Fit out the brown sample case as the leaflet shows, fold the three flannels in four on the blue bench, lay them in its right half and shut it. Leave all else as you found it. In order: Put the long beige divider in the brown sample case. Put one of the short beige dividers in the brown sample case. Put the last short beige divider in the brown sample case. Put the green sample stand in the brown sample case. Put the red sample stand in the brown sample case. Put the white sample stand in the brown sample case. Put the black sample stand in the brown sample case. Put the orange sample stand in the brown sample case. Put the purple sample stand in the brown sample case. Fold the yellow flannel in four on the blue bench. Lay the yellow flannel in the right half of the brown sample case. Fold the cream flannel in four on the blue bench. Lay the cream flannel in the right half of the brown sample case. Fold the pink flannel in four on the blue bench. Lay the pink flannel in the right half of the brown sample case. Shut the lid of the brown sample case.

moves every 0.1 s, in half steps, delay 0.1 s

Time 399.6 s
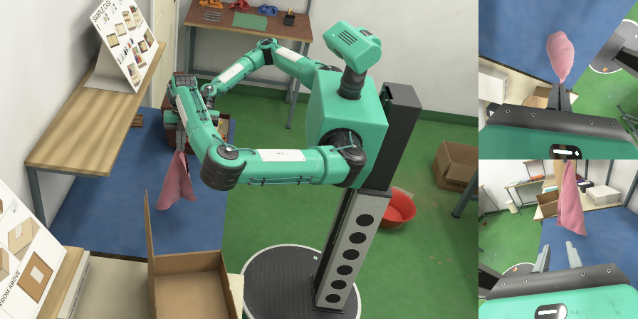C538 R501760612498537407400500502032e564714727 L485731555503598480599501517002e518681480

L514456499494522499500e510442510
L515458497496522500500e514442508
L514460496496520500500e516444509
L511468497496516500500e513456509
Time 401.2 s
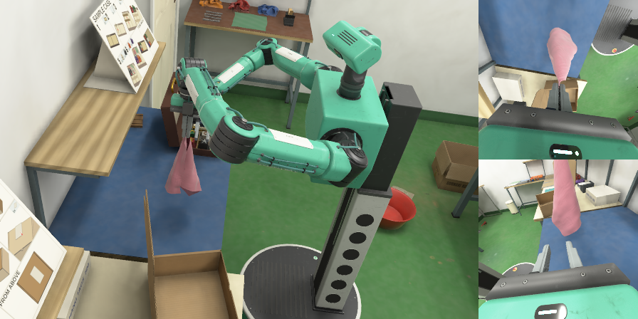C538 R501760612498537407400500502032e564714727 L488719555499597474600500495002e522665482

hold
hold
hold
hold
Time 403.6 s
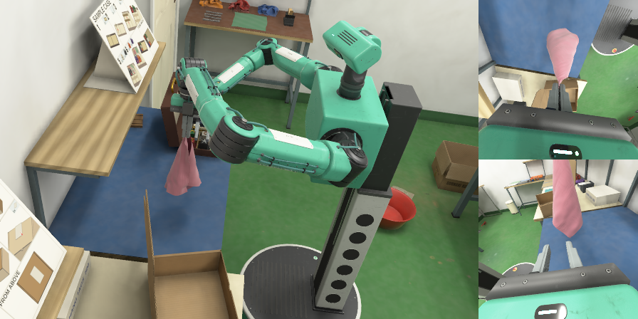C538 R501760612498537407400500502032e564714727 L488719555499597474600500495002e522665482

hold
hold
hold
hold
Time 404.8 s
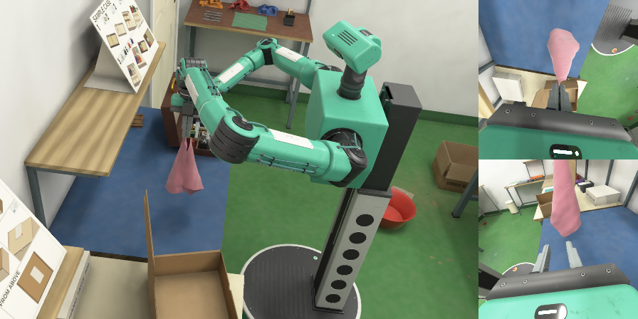C538 R501760612498537407400500502032e564714727 L488719555499597474600500495002e522665482

hold
hold
hold
hold
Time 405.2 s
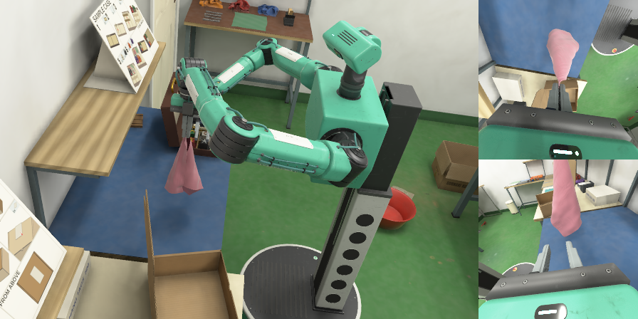C538 R501760612498537407400500502032e564714727 L488719555499597474600500495002e522665482

hold
hold
hold
hold
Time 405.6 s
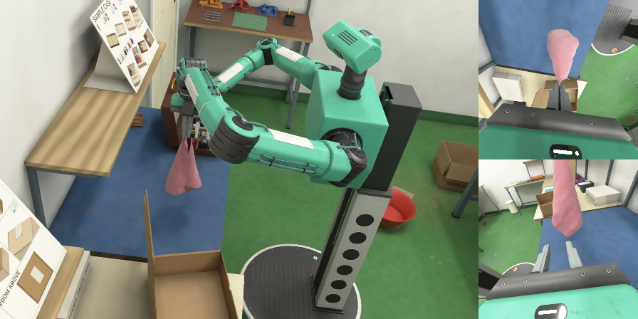C538 R501760612498537407400500502032e564714727 L488719555499597474600500495002e522665482

hold
hold
hold
hold
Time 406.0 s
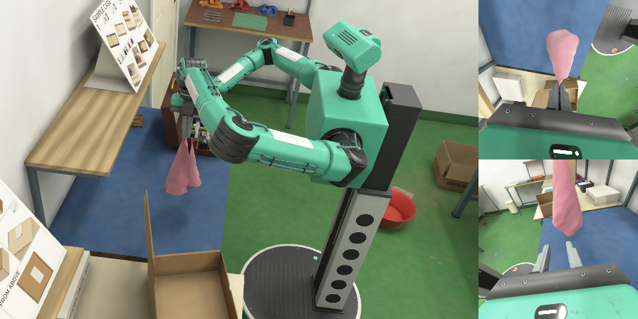C538 R501760612498537407400500502032e564714727 L488719555499597474600500495002e522665482

hold
hold
hold
hold
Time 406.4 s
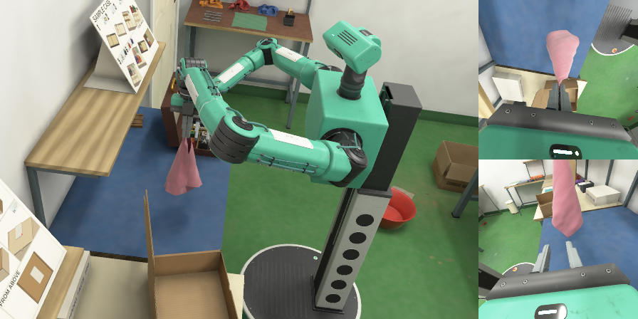C538 R501760612498537407400500502032e564714727 L488719555499597474600500495002e522665482

hold
hold
hold
hold
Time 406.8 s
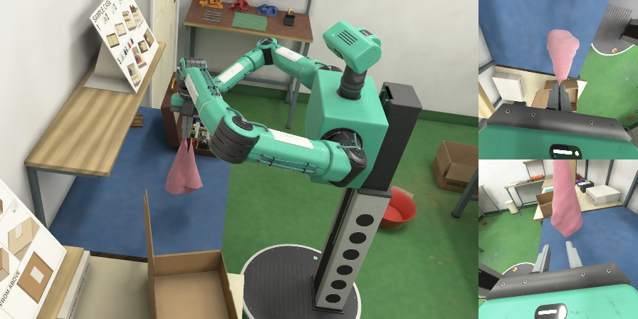C538 R501760612498537407400500502032e564714727 L488719555499597474600500495002e522665482

hold
hold
hold
hold
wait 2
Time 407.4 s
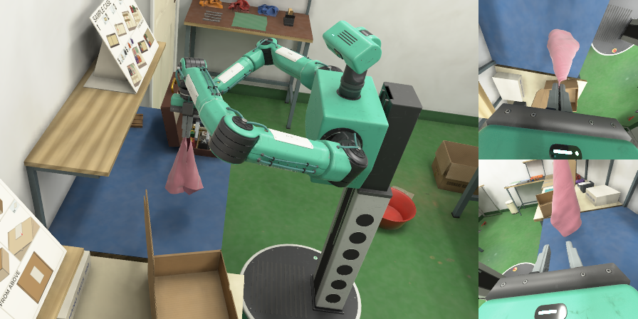C538 R501760612498537407400500502032e564714727 L488719555499597474600500495002e522665482

hold
hold
hold
hold
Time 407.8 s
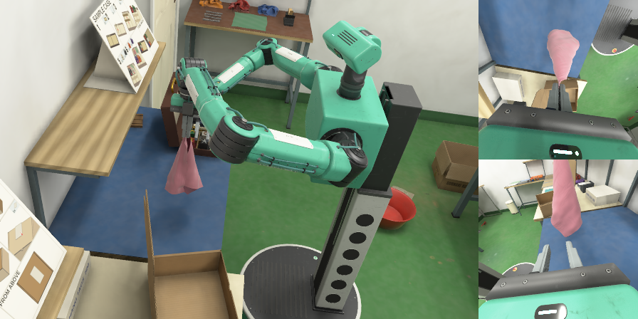C538 R501760612498537407400500502032e564714727 L488719555499597474600500495002e522665482

hold
hold
hold
hold
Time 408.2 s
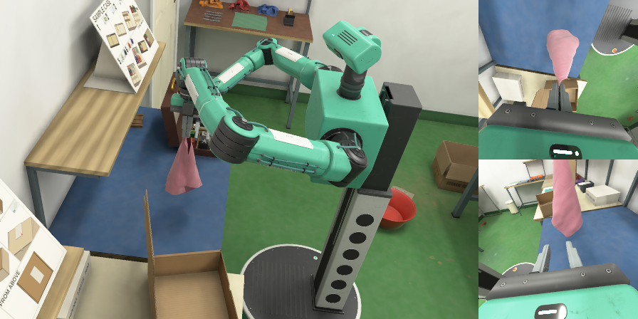C538 R501760612498537407400500502032e564714727 L488719555499597474600500495002e522665482

hold
hold
hold
hold
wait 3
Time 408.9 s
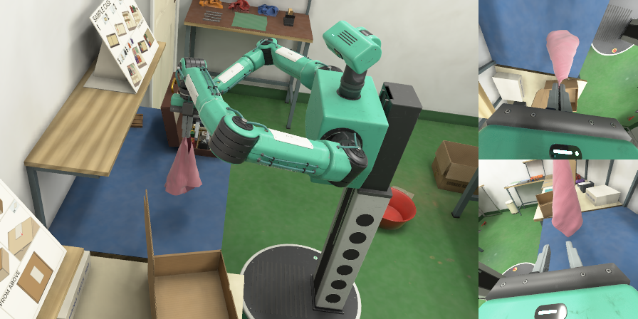C538 R501760612498537407400500502032e564714727 L488719555499597474600500495002e522665482

hold
hold
hold
hold
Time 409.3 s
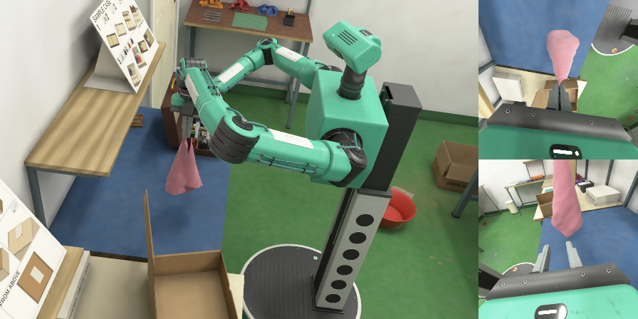C538 R501760612498537407400500502032e564714727 L488719555499597474600500495002e522665482

hold
hold
hold
hold
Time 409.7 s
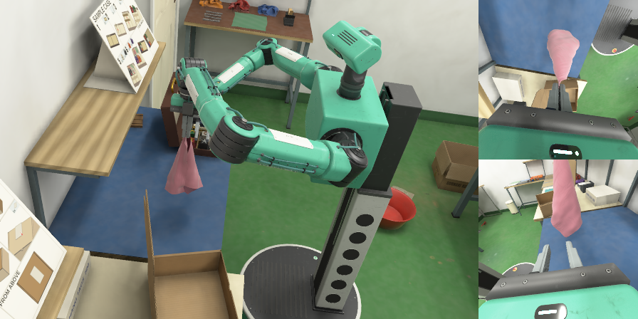C538 R501760612498537407400500502032e564714727 L488719555499597474600500495002e522665482

hold
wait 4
R504498497500502500495 L503498499500496500500
R507500495 L501498498500490500500
R509500491499504502500 L499500497500484500500
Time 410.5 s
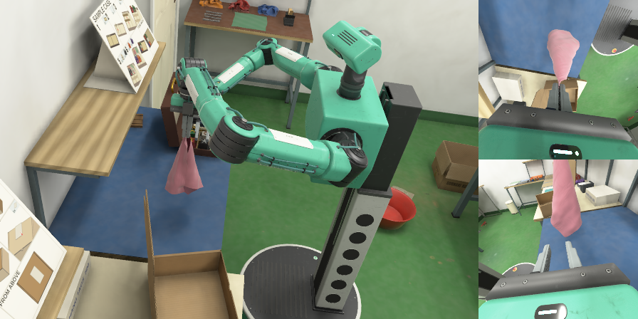C538 R501760612498537407400500503027e564714727 L488719555499597474600500496002e522665482

R509500491499506502500 L499500497500478500500
R512502491498506499500 L498498499500476500500
R513502489498506499500 L498498499500474500500
R512502491499508502500 L498498499500472500500
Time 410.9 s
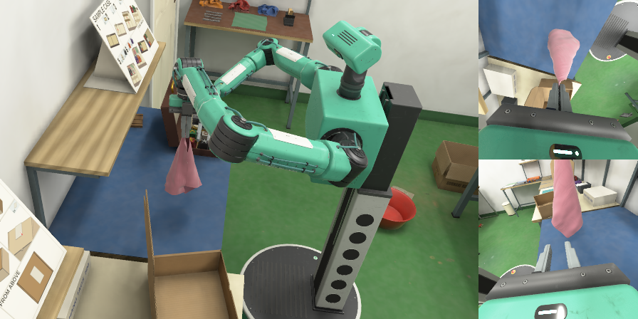C538 R503761610494536407400500507027e565714728 L487719555504597474599500514002e522665483

R512502491499508502500 L497498496500472500500
R511502488498508499500 L497498496500472500500e499496506
R511502488498508499500 L499500497500472500500
R510502490499508502500 L498498499499472502500
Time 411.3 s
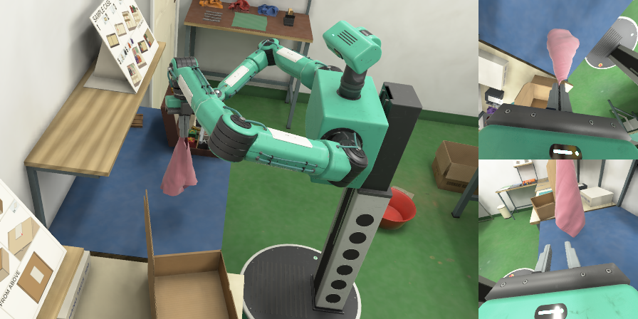C538 R505762608488535407401500513027e566715729 L486719555509597476594500534002e522664484

R507502490499508502500 L498498499499474502500
R508502489497506501500 L498498499502474501500
R508502489498506499500 L498498499502472501500
R508502489500508500500 L498498499500472500500
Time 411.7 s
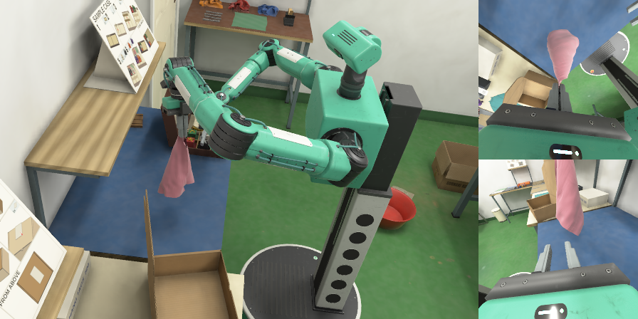C538 R506762606483534407402500517027e567716729 L485719555513597477587500550002e521664484

R508502486499508502500 L498498499500474500500
R507502488499508502500 L498500499500474500500e500498504
R506502489497508501500 L498500499500472500500
R506502489498508499500 L500498500500472500500
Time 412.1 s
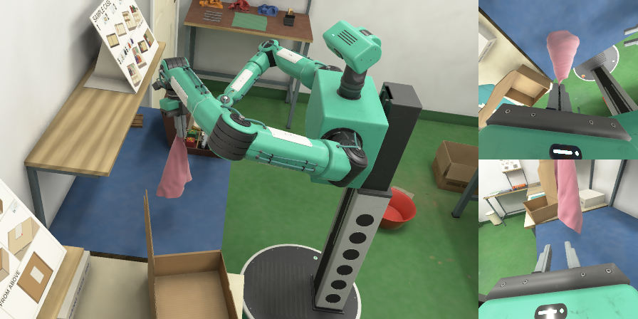C538 R507763604477533408403499524027e567717729 L484719555518597481573500569002e521664485

R504502488500508500500 L498496499502472501500
R502502488499506502500 L498498499502472501500
R502502488499506502500 L498498499500474500500
R502502488498508499500 L497498501500474500500
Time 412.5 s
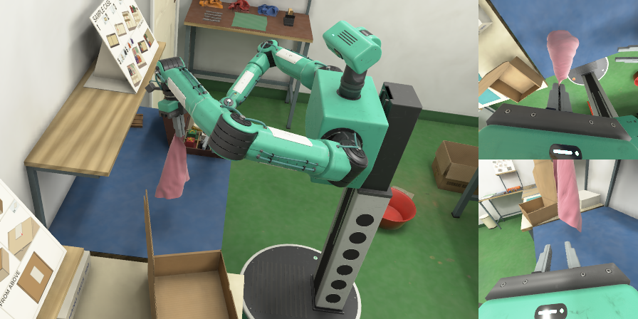C538 R508764602473532409404500528027e566717728 L483719555521597485559500581002e522664484

R501500489497508501500 L497498501500472500500
R501502489499508502500 L498498499500472500500e502496501
R499502488500508500500 L498498499500474500500
R498502487500508500500 L498498499502474501500
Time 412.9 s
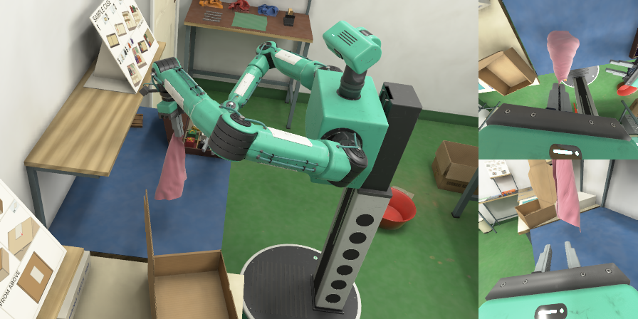C538 R508765599467531411406499535027e564717727 L482719556524597489539501592002e522664484

R497502489497508501500 L498500499502472501500
R499502488497506501500 L497498501500472500500
R499502488499506502500 L499498502500472500500
R497502489499508502500 L499498502500472500500
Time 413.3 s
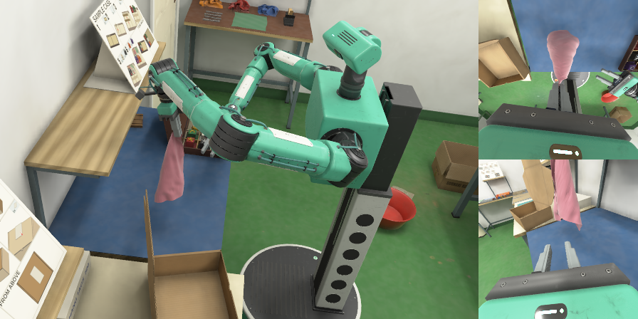C538 R507766597462530412408500539027e562719725 L481719556525597495520500598002e522664483

R496502486499508502500 L498498499500472500500
R498502487500508500500 L498498499500474500500e503494499
R498502487500508500500 L500498500502474501500
R496502486499508502500 L499498502502472501500
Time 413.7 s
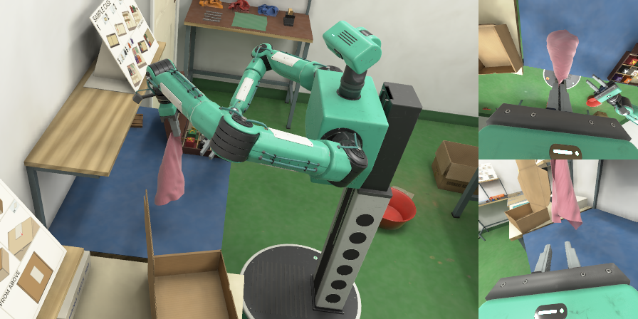C538 R506767595458529414410500544027e560719724 L481719556526597499502500600002e523664482

R496502486499508502500 L499498502500472500500
R496502486497506501500 L500498500500472500500
R496502486497506501500 L500498500500474500500
R496502486499508502500 L500498500500474500500
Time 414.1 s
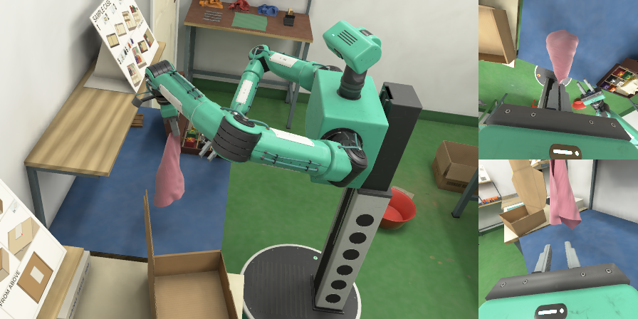C538 R504767592453528416413500549027e557721721 L480719557525597505481500598002e524663480

R496500486499508502500 L497498501500472500500
R495502484500508500500 L497500501500472500500e504496497
R494502486500508500500 L499498502502472501500
R494502486499508502500 L502498501502474501500
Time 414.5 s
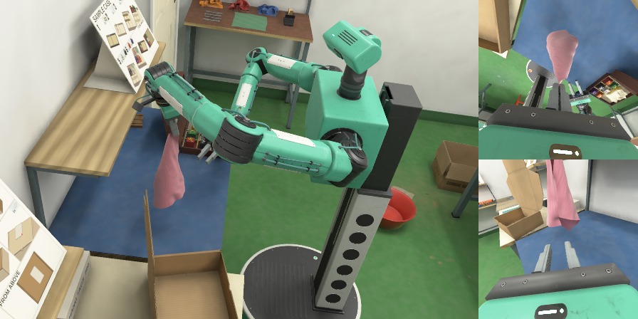C538 R503768589447527419416500555027e553723718 L479719557524597510459500591002e525662478

R494502486499508502500 L500498500500474500500
R494502486497508501500 L500498500500472500500
R492502485497506501500 L499498502500472500500
R491502486499508502500 L500498500500472500500e505492498
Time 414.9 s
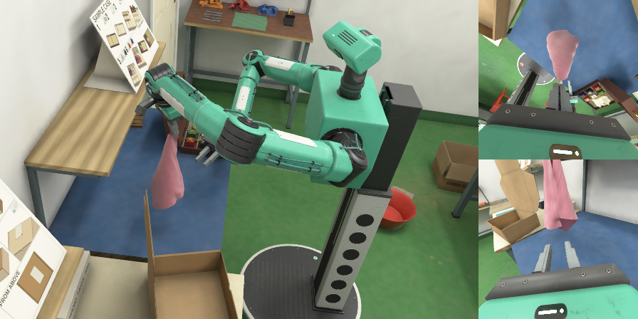C538 R501769586443526422419500559027e551725715 L479719557521597515444500583002e526662477

R491502486499508502500 L499498502500474500500
R493502487500506500500 L500498500500474500500
R493500487500506500500 L502500501500476500500
R493500487499506502500 L502498501500482500500
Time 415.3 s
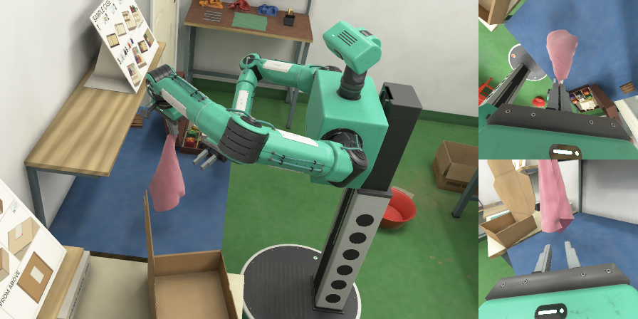C538 R499770583439525425422500563027e548728712 L478719558518597518428500570002e528660476

R495500493 L502498501499488502500
R499500497 L502496501499492502500
L502496501
R503498499
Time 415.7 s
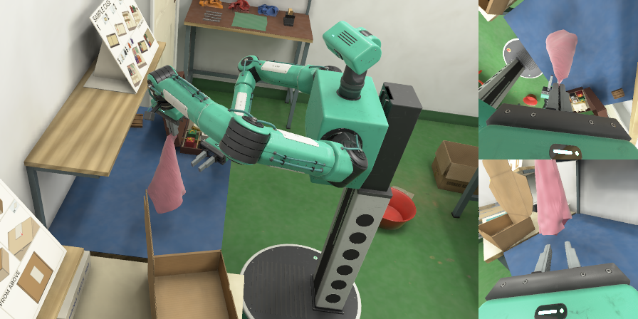C538 R498770582437524426424500565027e547729709 L478719558516597520421500562002e528659475

hold
hold
hold
R503498499500502500500
hold
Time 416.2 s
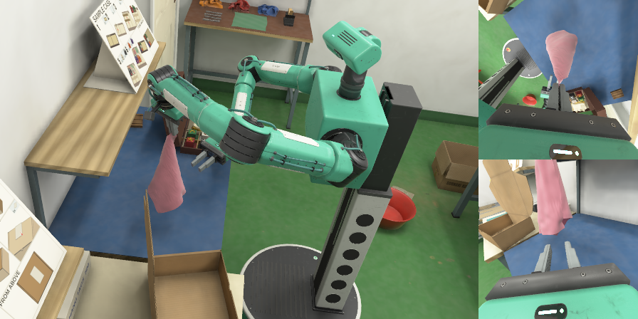C538 R498770582437524426424500565027e546729709 L478719558516597520421500562002e528659475

hold
hold
hold
hold
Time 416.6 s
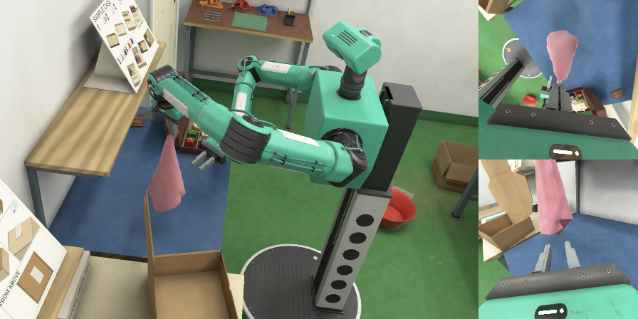C538 R498770581436524427424500566027e546729709 L478719558516597520421500562002e528659475

hold
hold
hold
hold
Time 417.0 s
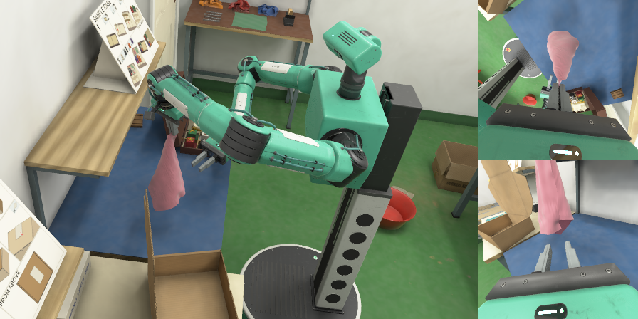C538 R498770581436524427424500566027e546729709 L478719558516597520421500562002e528659475

hold
hold
hold
hold
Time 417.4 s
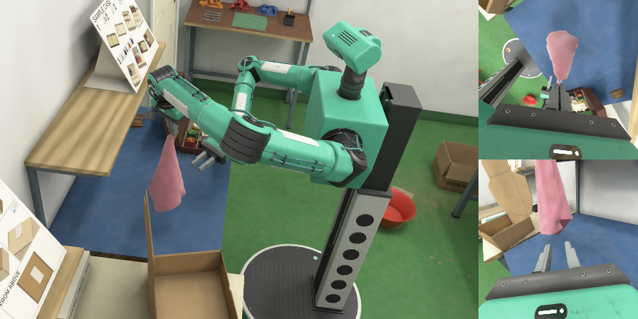C538 R498770581436524427424500566027e546729709 L478719558516597520421500562002e528659475

hold
hold
hold
hold
